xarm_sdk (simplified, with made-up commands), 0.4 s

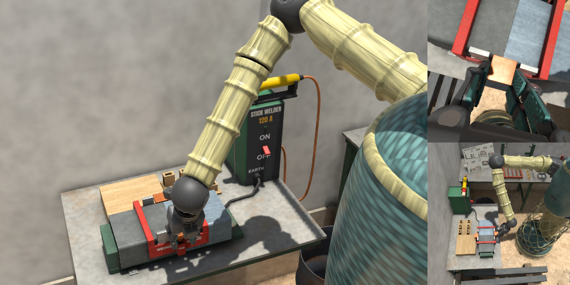R 665 -54 130, 36 -18 -91, -43 -90 1, 38. Base. Camera -63 582 1049, 58 -61 -55, -73 -69 -1
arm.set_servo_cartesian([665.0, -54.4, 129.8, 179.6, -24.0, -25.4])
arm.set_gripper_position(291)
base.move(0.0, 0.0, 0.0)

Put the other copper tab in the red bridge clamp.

arm.set_servo_cartesian([664.8, -54.5, 120.7, 179.6, -24.2, -25.4])
arm.set_gripper_position(2)
base.move(0.2, 0.0, 0.0)
